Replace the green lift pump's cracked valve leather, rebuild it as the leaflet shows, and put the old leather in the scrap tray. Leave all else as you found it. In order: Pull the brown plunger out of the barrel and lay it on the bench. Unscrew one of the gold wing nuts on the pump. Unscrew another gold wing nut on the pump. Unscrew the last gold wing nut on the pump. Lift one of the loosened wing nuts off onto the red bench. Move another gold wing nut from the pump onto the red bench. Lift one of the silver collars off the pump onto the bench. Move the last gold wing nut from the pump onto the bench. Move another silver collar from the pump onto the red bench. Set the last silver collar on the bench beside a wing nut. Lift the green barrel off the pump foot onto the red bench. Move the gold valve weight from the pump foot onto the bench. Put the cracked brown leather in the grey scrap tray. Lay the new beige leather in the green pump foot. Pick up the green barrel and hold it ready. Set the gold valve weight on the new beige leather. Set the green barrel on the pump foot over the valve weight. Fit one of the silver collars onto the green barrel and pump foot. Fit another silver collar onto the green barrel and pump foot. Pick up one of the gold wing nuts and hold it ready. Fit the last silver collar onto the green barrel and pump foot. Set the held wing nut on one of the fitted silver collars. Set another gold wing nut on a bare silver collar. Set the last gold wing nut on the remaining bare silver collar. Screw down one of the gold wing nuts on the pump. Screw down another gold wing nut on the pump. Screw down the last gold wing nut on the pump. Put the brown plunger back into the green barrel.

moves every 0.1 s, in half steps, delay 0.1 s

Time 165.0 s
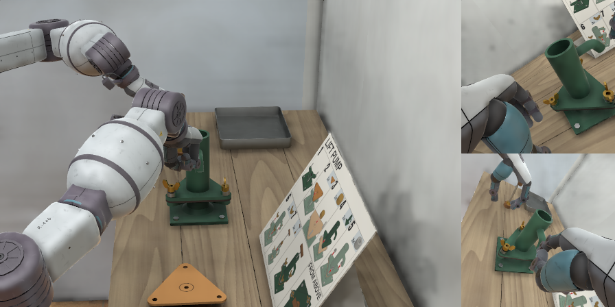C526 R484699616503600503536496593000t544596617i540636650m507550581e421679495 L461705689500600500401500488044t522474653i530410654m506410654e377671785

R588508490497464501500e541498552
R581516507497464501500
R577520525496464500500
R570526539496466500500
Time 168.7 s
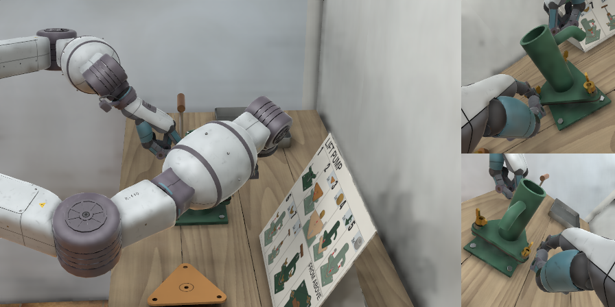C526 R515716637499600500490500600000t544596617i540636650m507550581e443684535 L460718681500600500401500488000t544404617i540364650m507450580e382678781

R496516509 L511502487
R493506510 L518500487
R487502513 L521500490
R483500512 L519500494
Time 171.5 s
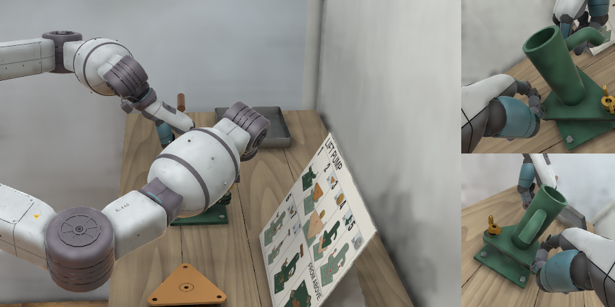C526 R503718638501600500490500600000t544596617i539639648m507550581e439686526 L470718686500600500401500488000t544404617i543364649m507450580e382676781

R523502453i502497501 L453502519i497499500
R541500471 L453500497i497501501
R551502492 L458500477i498503501
R548500515i498497501 L474500458i499505502
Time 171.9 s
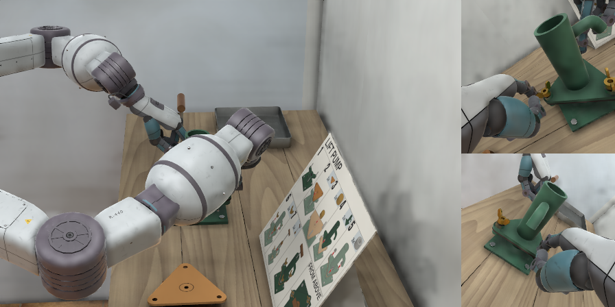C526 R508718630500600500490500599000t544596617i542637649m507550581e439686527 L461718688500600500401500488000t544404617i539360648m507450580e377676784

R539500533 L492500449
R520500546i497499501 L515500452i501504502e550504471
R497500550i497501500 L535500461e551500469
R474498543e504496509 L546500480i503501500
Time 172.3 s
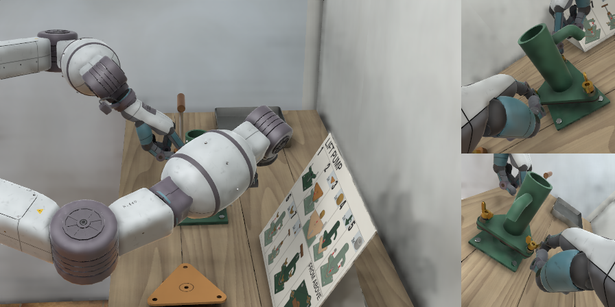C526 R515718637499600500489500599000t544596617i540633651m507550581e443685536 L461718679500600500401500487000t544404617i538366651m507450580e386677779

R457500532i499504499 L549500500i503498499
R452498507i501504499 L544498524
R449500486i502504498 L531500542i501495498
R463498466 L506500550
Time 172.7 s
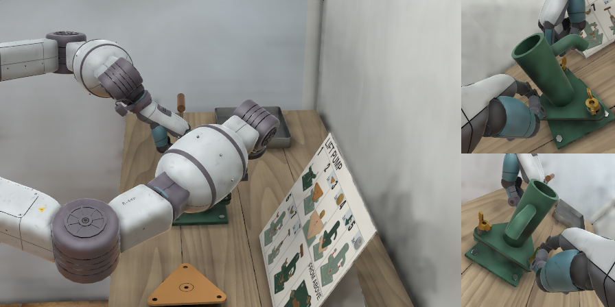C526 R507718641500600500490501600000t544596617i538636650m507550581e441686531 L470718681499600500401499488000t544404617i541367651m507450580e387677778

R481498453i503501499 L487500549i499496499
R505500449i502499500 L468500538
R525500454i502498501e496492485 L455500522i498499500
R542500474e507486508 L452500498i497501500
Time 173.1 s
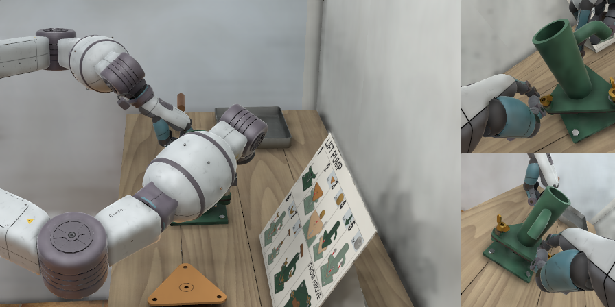C526 R504718632500600500490500599000t544596617i541640648m507550581e438687524 L467718689500600500401500488000t544404617i542360648m507450580e378677784

R550500494i499497502 L455500478i498502501
R547502519i498497502 L470500461i499504501
R537502534i497497501 L488500452i500504502e540502478
R519500547 L511500450i501504502
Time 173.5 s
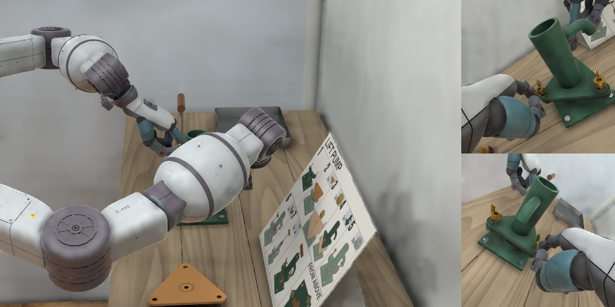C526 R513718632500600500489500599000t544596617i542635650m507550581e442685532 L459717684500600500401500487000t544404617i538362649m507450580e380677782

R497500550 L532500458i502503501
R474500543i499503499 L545500478
R456500530 L550500498i502499499
R450498506i500504499e487504467 L544500520i502497499
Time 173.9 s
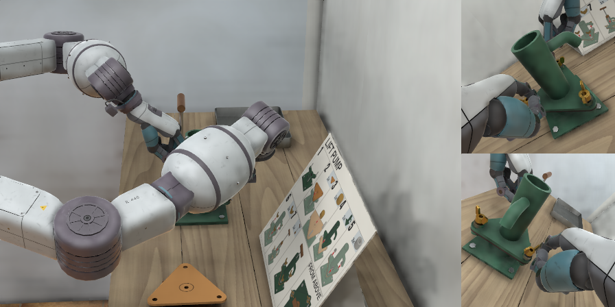C526 R512718641500600500490500599000t544596617i538633651m507550581e443686535 L466717678500600500401500488000t544404617i539367650m507450580e389678777

R450498484i501504499e484502456 L531500537i500498499
R467498463i501501500e481502453 L510498547
R484500452 L490498547
R506500452i501499500 L478500536
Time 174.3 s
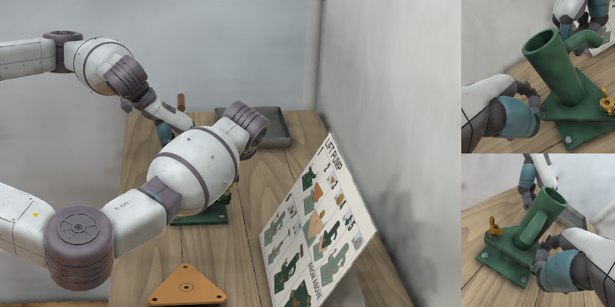C526 R503718637501600500490500599000t544596617i540637650m507550581e439686526 L471717685500600500401500488000t544404617i540364649m507450580e383677781

R527500460 L473500522
R537500476 L477502511e477490515
R534502490 L480502504
R526502502 L491500500
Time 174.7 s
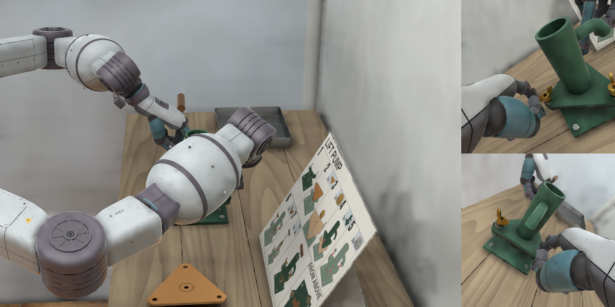C526 R509718630500600500490500599000t544596617i540636650m507550581e439686526 L465718690500600500401500488000t544404617i540364649m507450580e377676784

R520500505 L501498498
R512500504
hold
R500500500
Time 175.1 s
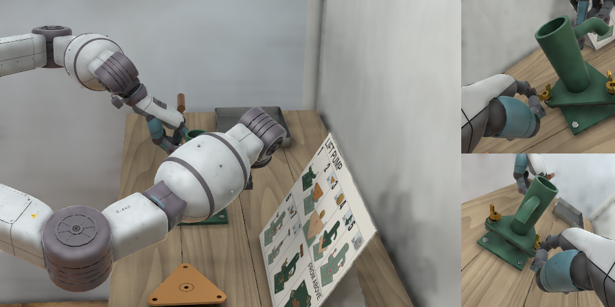C526 R512718631500600500490500599000t544596617i540636650m507550581e440686528 L465717689500600500401500488000t544404617i540364649m507450580e378676784

hold
L502500501
R498500499 L506494501
R495500497 L512488499
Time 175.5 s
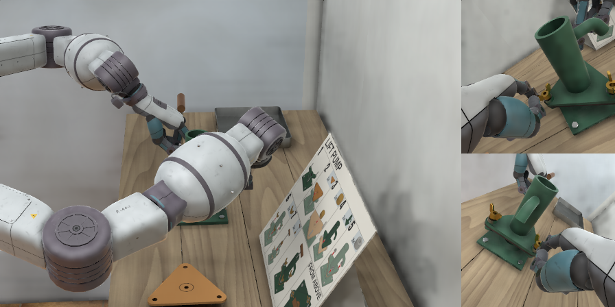C526 R511718631500600500490500599000t544596617i540636650m507550581e440685528 L466717689500600500401500488000t544404617i540364649m507450580e378676784

R490494497 L513474497
R487488496 L505464498
R487478494 L491458500
R490466493 L478458500
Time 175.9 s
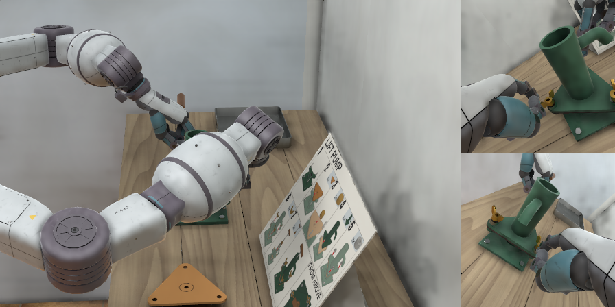C526 R510717630500600500490500599000t544596617i540636650m507550581e439685526 L467711689500600500401500488000t544404617i540364649m507450580e380674783

R496458489e504474493 L470466501
R505458485 L472480502
R513468482 L482490500
R515480483 L493496501
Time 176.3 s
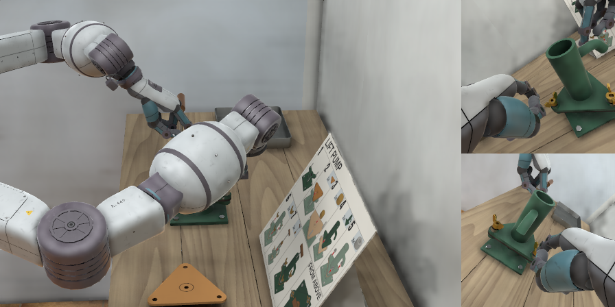C526 R509708627500600500490500599000t544596617i540636650m507550581e440681525 L461706689500600500401500488000t544404617i540364649m507450580e377672784

R512490490 L500500500
R504496496
hold
hold
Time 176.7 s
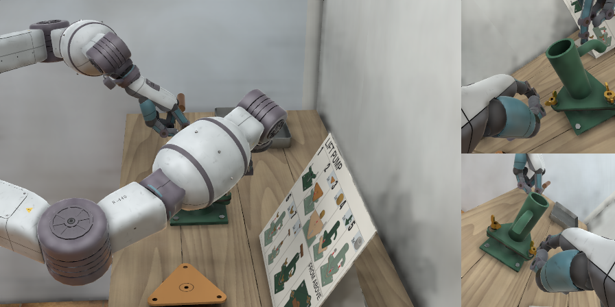C526 R511706626500600500490500599000t544596617i540636650m507550581e440680525 L461705689500600500401500488000t544404617i540364649m507450580e377672784

hold
Lt500504505i499500501
Lt498526524i493502502m500499503
Lt490559537i487504503m501498506
Lt485589531i489506503m501498508
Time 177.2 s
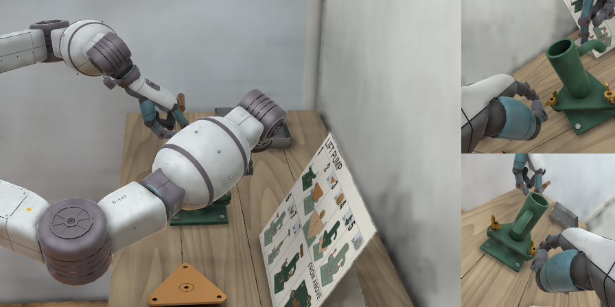C526 R511706626500600500490500599000t544596617i540636650m507550581e440680525 L461705689500600500401500488014t539441648i530366652m508449584e377672784

Lt483579514i489505502m501499507
Lt485555499m500498506
Lt491527495m500497505
hold
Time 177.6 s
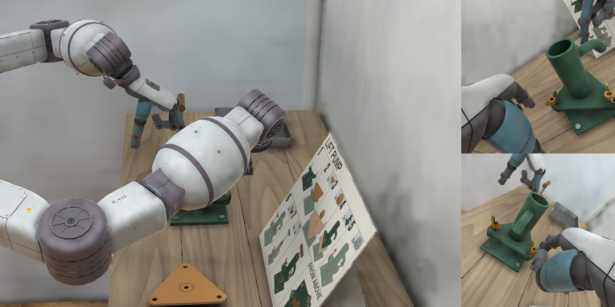C526 R511706626500600500490500599000t544596617i540636650m507550581e440680525 L461705689500600500401500488079t523509653i522372653m508447591e377672784

hold
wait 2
Rt500499502i499500500
Rt499484518i495499501m501500501
Rt493453535i489496503m501502505
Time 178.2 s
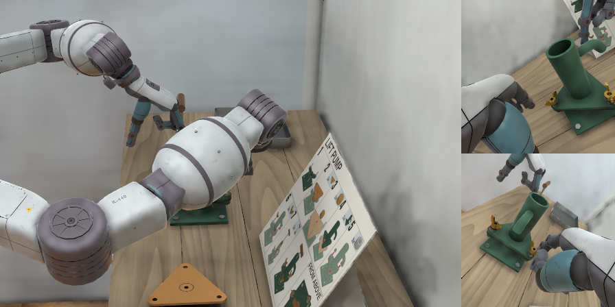C526 R511706626500600500490500599000t544595618i540636650m507550581e440680525 L461705689500600500401500488084t522514652i522372653m508446593e377672784

Rt487421536i486494503m501503509
Rt483411519m501501508
Rt484438503i492496501m500502507
Rt489464495m500502504
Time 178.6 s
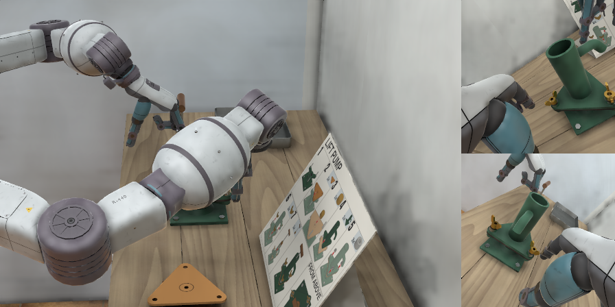C526 R511706626500600500490500599061t530510657i525631653m509552589e440680525 L461705689500600500401500488084t522514652i522372653m508446593e377672784

Rt494485496
hold
hold
hold
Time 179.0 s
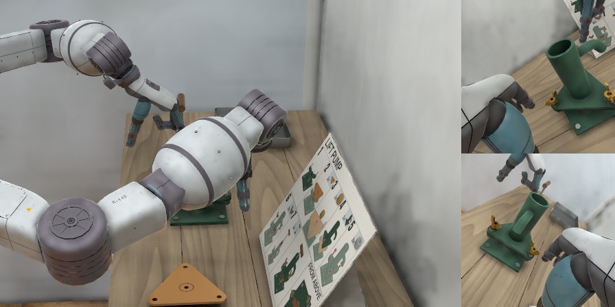C526 R511706626500600500490500599085t522487652i522630653m508554593e440680525 L461705689500600500401500488084t522514652i522372653m508446593e377672784

R499500506t500506501i500498500 L503500499t499493502i499502501
R496502512t500510501i500495501 L508502497t500490501i499506501
R495506520t500512501i500492502 L516506495500498500500t500487501i500509501e515498492
R494508526500502500500t499511500i499491501 L523508494500496500500t500489500i500510501e518500491
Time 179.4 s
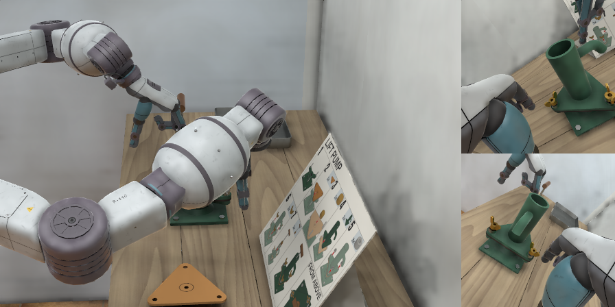C526 R511707628500600500490500599073t522496653i522625654m508554593e440680526 L463706689500600500401500488071t521504653i521379655m508446593e379672784

R492510534t499510500i499489501 L529510492501496498500t500490500i500510500e522504487
R490508538502502501500t500511500i500489500 L529512492501496498500t500490500i500510500
R489510539502502501500t500510499i500490500 L531512491501496498500t500490499i500510500
R489508539503502499500t501510494i500490499 L531510491501494498500t501490493i500510495
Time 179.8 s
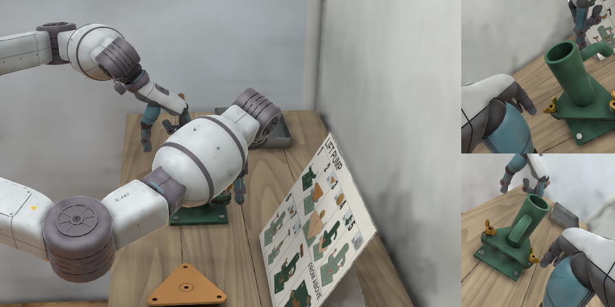C526 R509709635500600500491500600053t521509653i521611655m508554593e441681529 L469708687500600500401501484052t522491653i522392655m508446593e384673781

R489510539503502499500t502511486i500490493 L531510491t502489486i501511489
R489510539t502511483i501489488 L532510489499496497500t502490484i502510484
R489510539502502501500t502506488i503490484e505502516 L531510491499496497500t501494488i502509485
R489510539t501505492i503491487 L531512491501494498500t501494492i502509491
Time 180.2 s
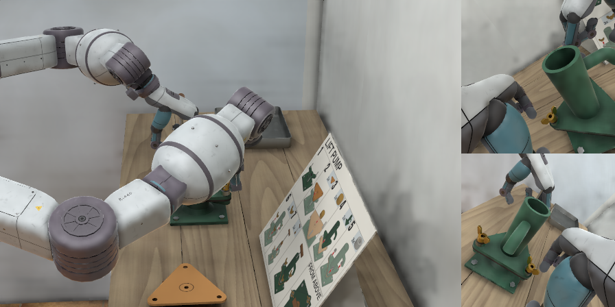C526 R506711644500600502493498600032t524523637i523595643m508554593e442683533 L476710685501600500402501481031t524478637i524407639m508446593e389675777

R490510538503502499500t500507497i502491493 L531512491t500492496i501509496
R490512538503502499500t500508498i502491497 L529512490501496498500t500491498e521504486
R491514536t500508499i501494499 L527514491501496498500t500492499i501505500e521500486
R490516533500502500500t500500501i500499499 L526516493501496498500t500504501i500501500m500500499
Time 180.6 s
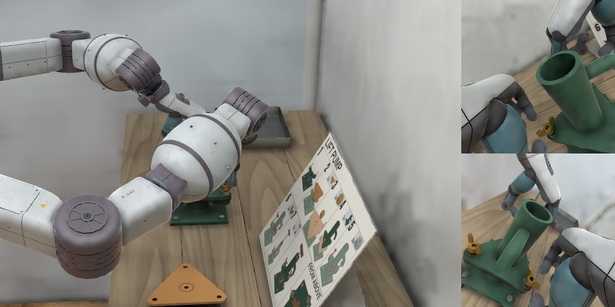C526 R504714652500600503494497600018t524532633i526584635m508554593e443684537 L483713683502600501403502477017t524468633i526416635m508446593e394676774

R492524525t500498499i500496499m500500499 L521522495499496497500t501501499i501505499m500500497
R494530517t500497500i500499501m500500501 L513530495t500501500i500501500m500501500
R498532508503500499500t500502500i500498501m500500501 L507534499t500496500m500500501
R501530503t500504500 L503532499i500499501
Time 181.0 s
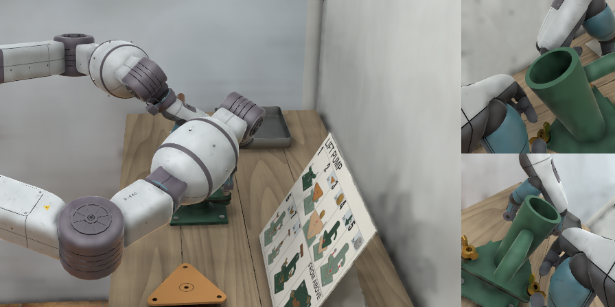C526 R503719655500600503495497600019t524529633i526583635m508554593e443688539 L485718682503600500403503476017t524469633i526418635m508446592e395679772

R500524500t500501500i500499500 L500522500t500497499i500503499m500500499
R498514499t501504498i501495498m500500498e499500497 L500514500t500499500i500500501m500500501
R500504500t500501500i500500499m500501500 Lt500499500i500499500m500500501
R500500500t500501500i500499500 L498502499m500500501
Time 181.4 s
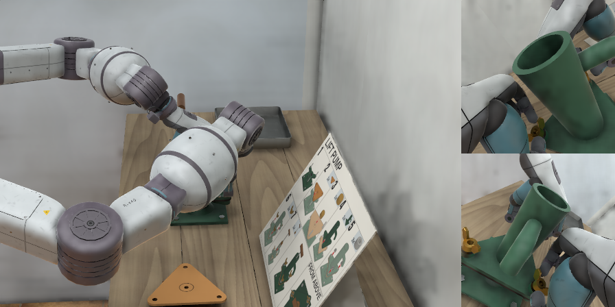C526 R503722655500600503495497600014t524533632i526580634m508554592e443689538 L485722682503600500403503476014t524467633i526418635m508446593e395680772

Rt500500501i500503501m500500501
hold
Rt500501500i500499500 Lt500498500i500502500
R500500500500502500500t500505500i500495500 L500502500t500495500i501505500
R499502502 L500504500503500499500
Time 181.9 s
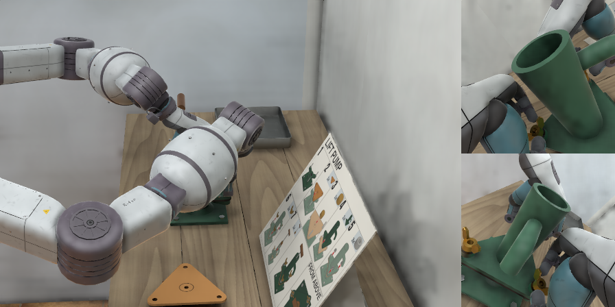C526 R503722655500600503495497600014t524534633i526582635m508554593e443689538 L485722682503600500403503476013t524465633i526418635m508446593e395681772

R499504502i501495500 Li501505500
Rt500502500i501495500 Lt500503500i500505500
Rt500499500i501495500 Li500505500
Rt499496500i500495500 Li500505500
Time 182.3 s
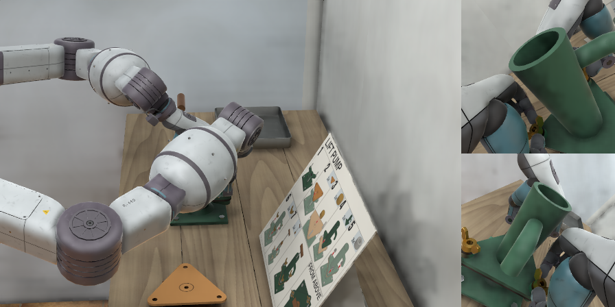C526 R503723656500600503496497600006t525538633i527575635m508554593e443689538 L485722682503600502403504476008t524464633i527425635m508446593e395681772

Rt500499499i500500499 Li501505500
Rt500502499i500499499m500500497 Li501505500
Rt500502499i500500499m500499496 Lt500499500i500500499
Rt500502500i500498500 Lt500496499i500501499m500500497
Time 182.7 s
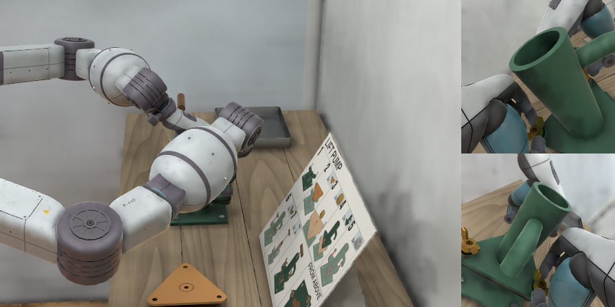C526 R503723656500600503496497600007t524537633i527574635m509554592e443689538 L485722683503600502403504476008t524466633i527429636m508446593e395681772

Rt500502500m500500496 Li500502498m500501496
Lt500496499i500504499
R500494500i500497499m500501497 L500494500t500496499m500500496
R501486498t500503499 L500488500i501505499m500500496
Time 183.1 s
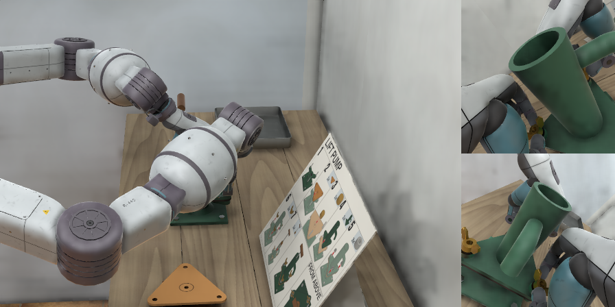C526 R503723656500600503496497600006t524538633i527573635m509554587e443689538 L485722682503600502403504476005t524463633i527429635m509447589e395681772

R500474500 L498476499m500500496
R501466498 L497468501t501495499m500500496
R500464491 L494464504m500500496
R503472477499500502500 L488470507m500500496e493480510
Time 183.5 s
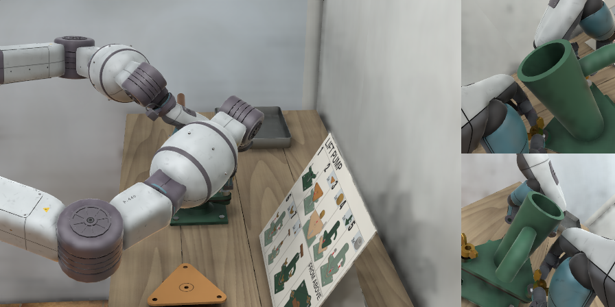C526 R503717655500600504496496600006t524538633i527573635m509555586e443686538 L485717683503600502403504476004t524463634i527430636m509446584e395679772

R503494457 L473492513
R505518440 L462516519m500499498
R507546428m500500499e476518446 L450548524
R506562425500500500500m500500498 L446566527
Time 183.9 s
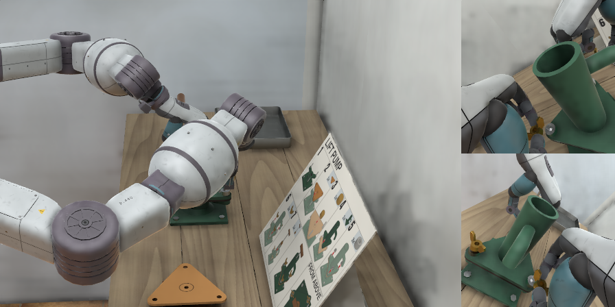C526 R504717646500600503496497600006t524538633i527573635m509555586e440688530 L479717686504600502403504476004t524463634i527430636m509446581e389678777

R506574425 L446576527
R506574429 L452576525e446518529
R506572443m500500499 L463572520e459514520
R503564459i501497499 L473564513
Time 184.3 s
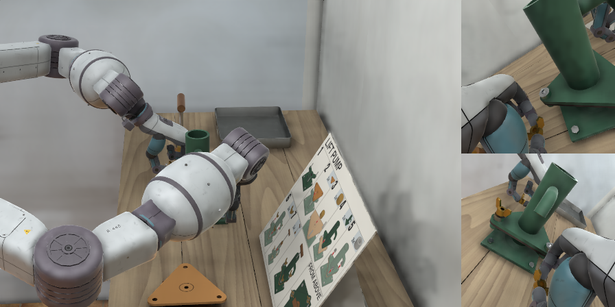C526 R505732631500600504496496600005t524538633i527573635m509555584e434695521 L468733691504600502403504476005t524463634i527430636m509445580e378683782

R503554477 L485550508499500502500
R503538490t501503499m500500499 L496536504
R499524497 L499522502
R498516499498500499500 L500514500
